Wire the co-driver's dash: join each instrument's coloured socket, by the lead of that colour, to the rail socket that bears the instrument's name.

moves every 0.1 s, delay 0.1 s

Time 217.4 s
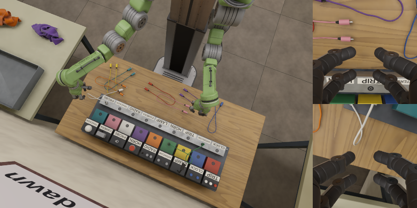C576 R382770334488599501494500400024t518480647i518520647m482520647r482480647e444717388 L563770306500600501592500460024t518520647i518480647m482480647r482520647e577728379

R504498502
R514499505500498496500
R526501510500495492500
R537502514500494490500
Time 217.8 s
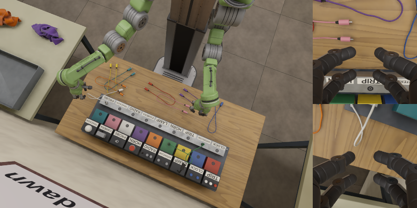C576 R385770334489599501495500400024t518480647i518520647m482520647r482480647e445717389 L564770306500600501592500460024t518520647i518480647m482480647r482520647e577728379

R545503517500493489500
R550503518500493487500
R552504519501492487500
R552508519502492487500
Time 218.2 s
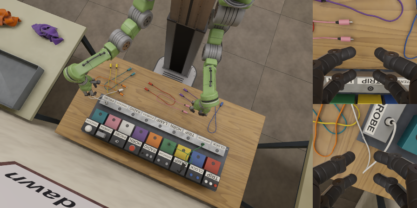C576 R402771340504600500504500400024t518480647i518520647m482520647r482480647e452722395 L563770306500600501592500460024t518520647i518480647m482480647r482520647e577728379

R550513518502492487500
R547519516502493487500
R543526515503493487500
R537531514503493487500
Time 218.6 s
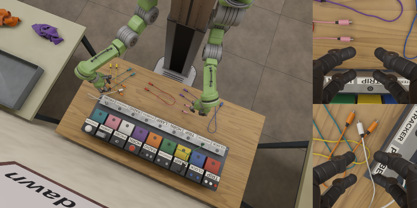C576 R422776347520598503515500401024t518480647i518520647m482520647r482480647e460725402 L564770306500600501592500460024t518520647i518480647m482480647r482520647e577728379

R530532511503493487500e504501502 Le500501499
R523531509503493487500
R516527506503493488500
R510524505503493489500
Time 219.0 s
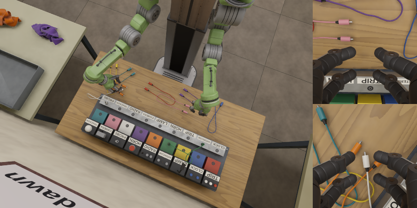C576 R436788352537592510525501403024t518480647i518520647m482520647r482480647e463727404 L563770306500600500592500460024t518520647i518480647m482480647r482520647e577729379

R506518503502494491500
R503510502501497495500
hold
hold
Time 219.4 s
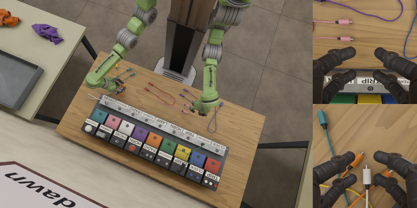C576 R439797353547586517533500406024t518480647i518520647m482520647r482480647e459727400 L563770306500600501592500460024t518520647i518480647m482480647r482520647e577729379

hold
R501506500
R501513499500499500500
R501516500
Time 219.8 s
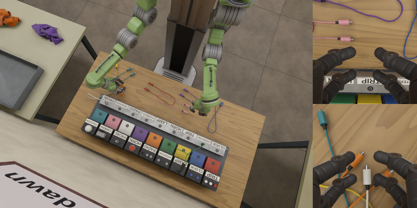C576 R439797353547587516532500405024t518480647i518520647m482520647r482480647e459728400 L564770306500600500592500460024t518520647i518480647m482480647r482520647e577729379

R500514500
R500512501499499501500
R501509501
hold
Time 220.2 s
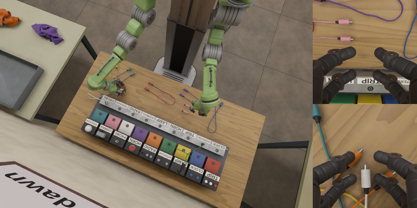C576 R439804353547587517534500406024t518480647i518520647m482520647r482480647e458730399 L563770306500600501592500460024t518520647i518480647m482480647r482520647e577729379

hold
R500501501
Rt500503500i500497500m500499501r500503500
Rt500505500i500495500m500496501r500506500
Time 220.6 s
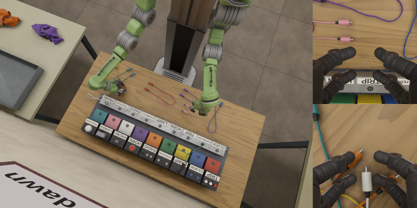C576 R439805353546587517534500406024t518480647i518520647m482518646r482480647e458731399 L564770306500600500592500460024t518520647i518480647m482480647r482520647e577729379

Rt500505500i500495500
Rt500505500i500495500m500496500r500505500
Rt500507498i500490497m500490497r500510497
Rt500514494i500480491m500480491r500520491
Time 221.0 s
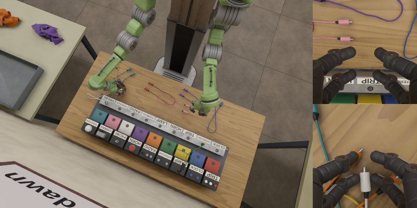C576 R439805353546587517534500406014t518485647i518515647m482515647r482485647e458731399 L563770306500600501592500460024t518520647i518480647m482480647r482520647e577729379

Rt500515492i500477488m500475487r500525487
R501497501500502500500t500496502i500506503m500499500r500501500
R501495500500505500500
R501494500500511500500
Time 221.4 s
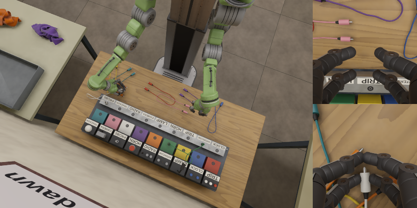C576 R439805353547587517533500406000t518492644i518505643m482513646r482487646e459731399 L563770306500600501592500460024t518520647i518480647m482480647r482520647e577729379

R501494500500516500500m500499500
R502495499500518500500m500498499
R503496498500519500500
R504497497500519500500m500497499
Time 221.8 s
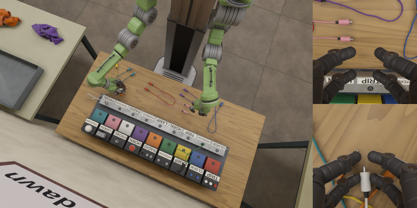C576 R439803352549587507514500401008t518488646i518512646m482514647r482486647e460731403 L563770306500600501592500460024t518520647i518480647m482480647r482520647e577729379

R504498496500519500500r500503499
R504498496499519500500
R504499497499519500500m500497499
R505500497500519499500m500496499r500504499e510509513
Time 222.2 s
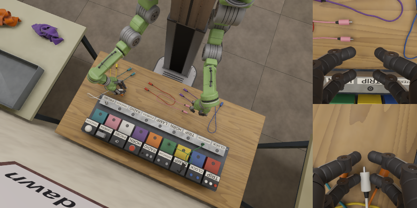C576 R441802350549587494487500401008t518488646i518512647m482514647r482486647e463733408 L563770306500600501592500460024t518520647i518480647m482480647r482520647e577729379

R504500497500519499500
R504501497500518500500
R503502497499518501500m500495498r500504499
R502504498499519500500
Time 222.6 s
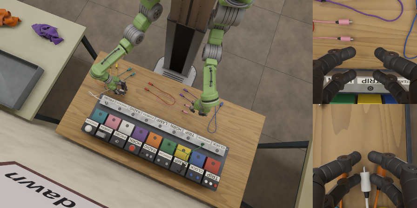C576 R442802348546587481461500408008t518488646i518512647m482514647r482487647e468736414 L563770306500600500592500460024t518520647i518480647m482480647r482520647e577729379

R501504499500518500500
R500505500500513500500r500505498
R500504501500507500500t500497500i500503500m500498498r500502498
R500503501500503500500t500492500i500508500m500504498r500497498
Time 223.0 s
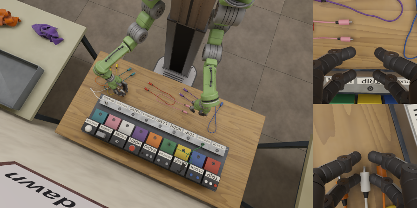C576 R442804347540587471441500419008t518488646i518512647m482513647r482486647e472738418 L564770306500600500592500460024t518520647i518480647m482480647r482520647e577729379

Rm500506499r500496498
Rm500507500r500496499
Rm500507501r500496500
Rm500507502r500497501
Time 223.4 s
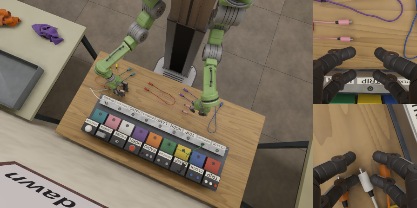C576 R442805347539587469438500421023t518480646i518519647m482515644r482483645e473738419 L563770306500600501592500460024t518520647i518480647m482480647r482520647e577729379

Rm500506502
R501497501m500506502
R500494501499500499500m500506502
R499492501496500495500m500502501
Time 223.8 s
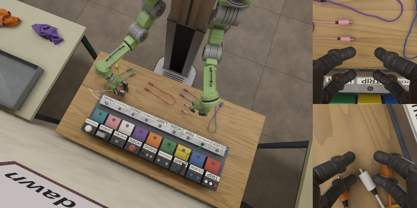C576 R442804347539587469438500421024t518480646i518520647m482521646r482480646e473738419 L564770306500600501592500460024t518520647i518480647m482480647r482520647e577729379

R498491503493500491500m500498500
R496491504491500489500
R495492506490500487500
R494493506490500486500
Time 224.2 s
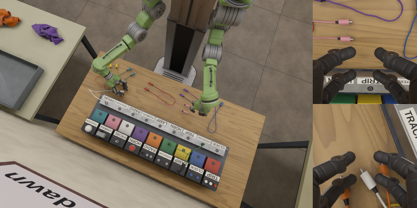C576 R441801347547580462438500421024t518480646i518520647m482521647r482480646e470738419 L563770306500600501592500460024t518520647i518480647m482480647r482520647e577729379

R493494506490500486500m500499500
R492494506489500487500
R493494507489500487500
R493494507490500488500
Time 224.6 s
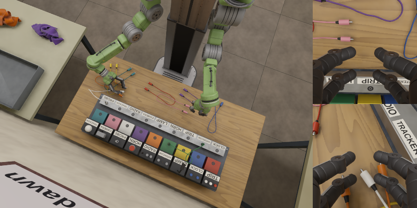C576 R439798349561563452438500422024t518480646i518520647m482520647r482480646e463736419 L563770306500600501592500460024t518520647i518480647m482480647r482520647e577729379

R494494506492500490500
R497496504495500494500
R499498502
hold
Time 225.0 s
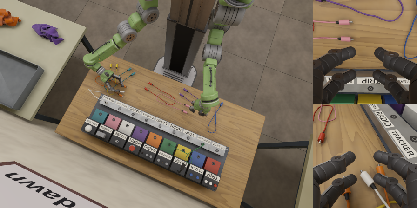C576 R436796351569547445438500422024t518480646i518520647m482520647r482480646e456735418 L563770306500600500592500460024t518520647i518480647m482480647r482520647e577729379

hold
hold
hold
R502487500503500503500
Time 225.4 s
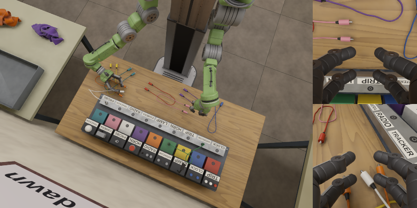C576 R436796351569547445438499422024t518480646i518520647m482520647r482480646e456735418 L563770306500600501592500460024t518520647i518480647m482480647r482520647e577729379

R503472500506500507500
R503461499507500510500
R504458499508499510500
R504460499508499510500
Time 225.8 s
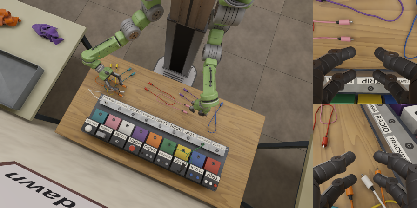C576 R437785351563558449438499422024t518480646i518520647m482520647r482480646e462733420 L563770306500600501592500460024t518520647i518480647m482480647r482520647e577729379

R503464499508500510500
R503472499508500509500
R502478499506500508500
R501487500504499505500
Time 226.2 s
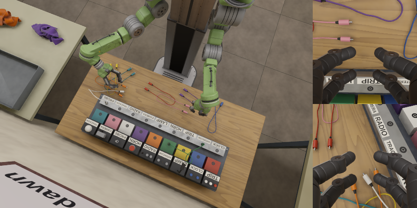C576 R438772350554572457438500422024t518480646i518520647m482520647r482480646e467727421 L563770306500600501592500460024t518520647i518480647m482480647r482520647e577729379

R501495500
hold
hold
B500499500
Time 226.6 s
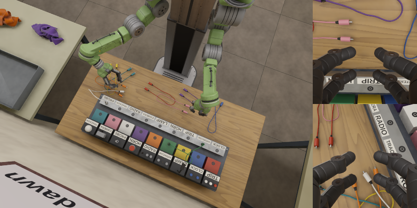C576 R438770350552575459438500421024t518480646i518520647m482520647r482480646e468725420 L563770306500600501592500460024t518520647i518480647m482480647r482520647e577729379

B504491500
B512478500
B519464501
B524455501
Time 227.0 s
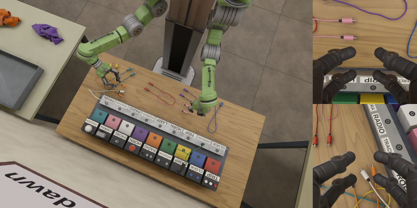C576 R434768350552575459438499421024t518480646i518520647m482520647r482480646e464725420 L559770306499600500592501460024t518520647i518480647m482480647r482520647e573729378

B524453500
B522459500
B515471500
hold
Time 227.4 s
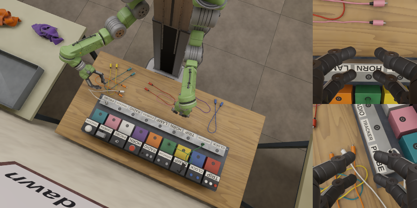C576 R409771348553574459439500421024t518480646i518520647m482520647r482480646e443725418 L535770304501600501592499460024t518520647i518480647m482480647r482520647e553729377

hold
hold
hold
hold
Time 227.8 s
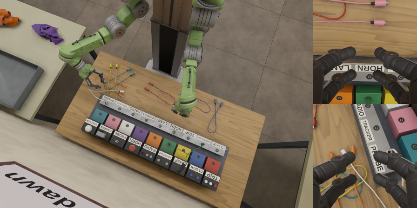C576 R412769348552575459439499421024t518480646i518520647m482520647r482480646e441725419 L538770305499600500592501460024t518520647i518480647m482480647r482520647e550729377

hold
hold
hold
hold
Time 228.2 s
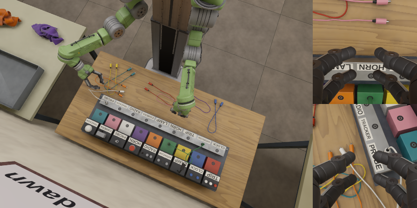C576 R409770348553575459439500421024t518480646i518520647m482520647r482480646e440725418 L535770304500600501592500460024t518520647i518480647m482480647r482520647e549729377

hold
hold
R509507501498495498500
R517515501497491495500
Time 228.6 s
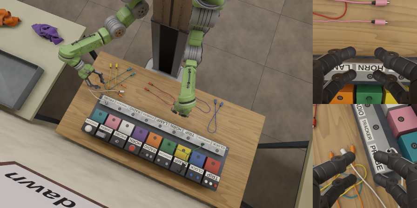C576 R411769348552575459439499421024t518480646i518520647m482520647r482480646e440725418 L536770304500600500592500460024t518520647i518480647m482480647r482520647e549729377

R523520501496487493500
R526521501496486493500
R528521501496485492500
R529522502496485492500
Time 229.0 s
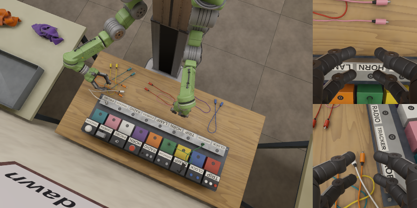C576 R420778348566567466455500411024t518480646i518520647m482520647r482480646e440727417 L536770304500600501592500460024t518520647i518480647m482480647r482520647e549729377

R527523501496485492500
R524524501497485492500
R519524500498485491500
R513524500498486492500
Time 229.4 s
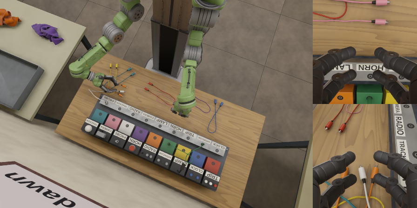C576 R431787349580557479475500403024t518480646i518520647m482520647r482480646e437730412 L536770304500600500592500460024t518520647i518480647m482480647r482520647e549729377

R509520500498487493500
R506516501499489494500
R503508501500494496500
R501503501500498499500
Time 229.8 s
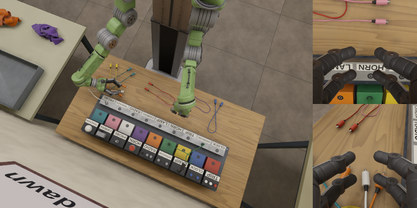C576 R435795349588547493492500400024t518480646i518520647m482520647r482480646e430730402 L536770304500600501592500460024t518520647i518480647m482480647r482520647e549729377

hold
hold
R500505500t500502500i500497500m500497500r500502500
R498512498i500496499m500496499r500503500
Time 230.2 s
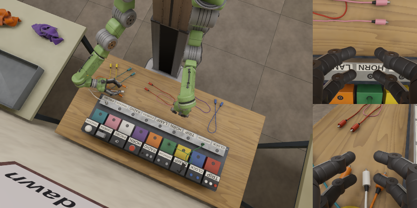C576 R435796349588547494493500400024t518480646i518520647m482520647r482480646e429730401 L536770304500600500592500460024t518520647i518480647m482480647r482520647e549729377

R498516497t500511496i500483494m500483494r500516495
R499515498t500502500i500499500m500498500r500502500
R500512500500499501500t500507498i500490497m500490497r500510497
R500509501t500496502i500507503m500507503r500495503
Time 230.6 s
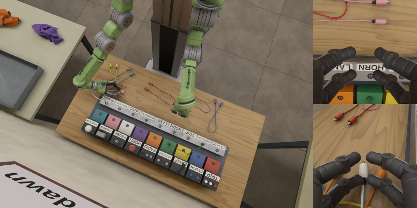C576 R434802348588547494493500400009t518486645i518511644m482511644r482488645e426732398 L536770304500600501592500460024t518520647i518480647m482480647r482520647e549729377

R501505501
Rm500511504r500494502
Ri500503501m500510504
Rm500508502
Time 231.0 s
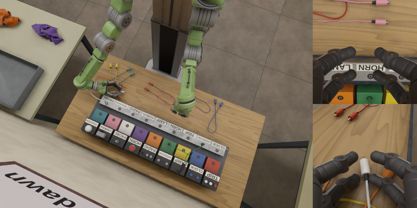C576 R434804348588547494494500400016t518484646i518516646m482514646r482484647e425732397 L536770304500600500592500460024t518520647i518480647m482480647r482520647e549729377

Rm500507501
Rm500505501
hold
Rm500503501
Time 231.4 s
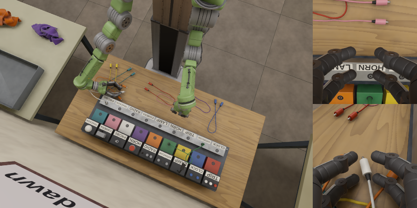C576 R434804348588547494494500400017t518483646i518516647m482519647r482484646e425732397 L536770304500600501592500460024t518520647i518480647m482480647r482520647e549729377

Rm500502500
Rm500501500
R502500499500498500500t500501500i500497499m500497499r500502499
R503500497500492500500t500505498i500492497m500491497r500507497
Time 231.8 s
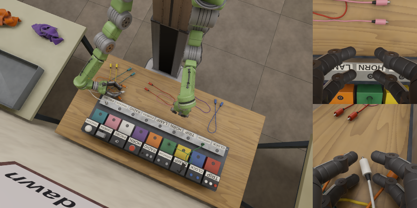C576 R434804348588547494494500400017t518483646i518516647m482519647r482484646e425732397 L536770304500600501592500460024t518520647i518480647m482480647r482520647e549729377

R503501496500490500500t500508497i500488496m500488496r500511496
R502501497500493500500t500499501i500502501m500502501r500498501
R501501498t500498502i500503502m500506503
Rt500501502i500500502
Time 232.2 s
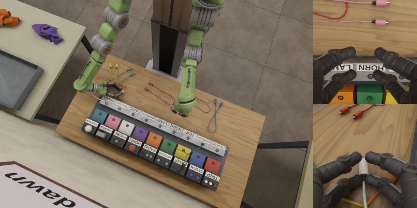C576 R435805348588548502502499400007t518487646i518510645m482508645r482488645e422730392 L536770305500600500592500460024t518520647i518480647m482480647r482520647e549729377

Ri500497501m500506502
Rt500505500i500496501
Rt500505500i500496500
Rt500505500i500495500
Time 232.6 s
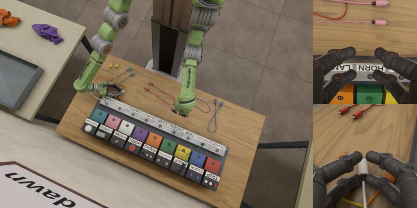C576 R435805347588548501502499400002t518491647i518509647m482508645r482488645e422729391 L536770305500600500592500460024t518520647i518480647m482480647r482520647e549729377

Rt500501500i500498500m500503502r500497502
R502501498t500505497i500490496m500494498r500506499
Rt500514492i500478487m500481491r500519492
Rt500525485i500466476m500469480r500533482
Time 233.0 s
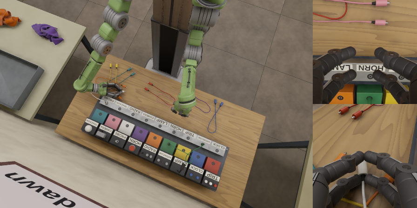C576 R435805347588548501502499400000t518493646i518505646m482506645r482487645e422729391 L536770305500600500592500460024t518520647i518480647m482480647r482520647e549729377

Rt500526484i500464474m500467477r500536478
hold
hold
hold
R502494499
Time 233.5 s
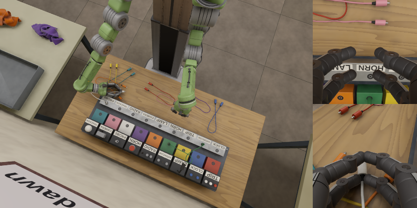C576 R435804347588548502502499400000t518495645i518504646m482505645r482487645e422729391 L536770305500600500592500460024t518520647i518480647m482480647r482520647e549729377

R503486499501498500500
R503479500501498505500
R505476502500498511500e526502520 Le500501500
R507475504499498515500
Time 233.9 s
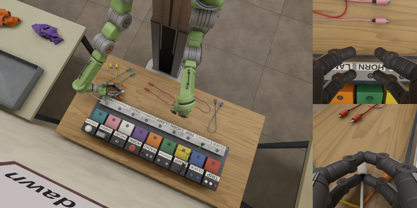C576 R435799346585552503504500400000t518495645i518504646m482505645r482487645e426729393 L535770303500600501592500460024t518520647i518480647m482480647r482520647e549729376

R507475504499498517500
R505477502499499516500
R503479500499499514500
R502487500500499508500
